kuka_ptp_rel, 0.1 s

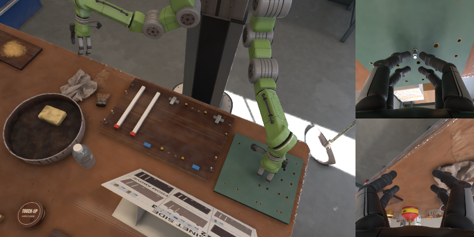R joints 78 -34 82 68 53 -123 -79, 216 -595 95, 24 -24 -94, 68 73 -1, 72, tips 18 -44 146, 18 44 146, -18 44 146, -18 -44 146. L joints 18 -2 73 32 32 -118 -1, 543 382 47, 6 16 -99, -93 37 0, 16, tips 18 16 146, 18 -16 146, -18 -16 147, -18 16 147. Torso joints 650. Base. Camera 983 112 1064, -48 -12 -87, -30 95 3

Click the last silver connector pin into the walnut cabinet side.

R: GRIP(72.7)
L: PTP_REL {A1 -0.04, A2 0.06, A3 -0.05, A4 -0.05, A5 -0.03, A6 0.05, A7 0.01}
L: GRIP(15.8)
